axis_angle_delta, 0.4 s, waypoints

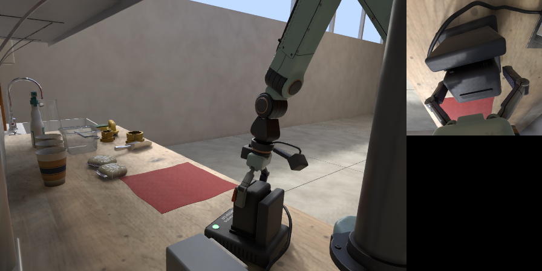R 247 209 107, 6 12 -99, -88 47 0, 92. Camera -284 244 359, 97 13 -22, 14 -99 2

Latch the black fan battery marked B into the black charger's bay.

position: -0.2 -0.3 2.2; rotation: -0.53 -0.85 -0.01 0.5; gripper: 9.2
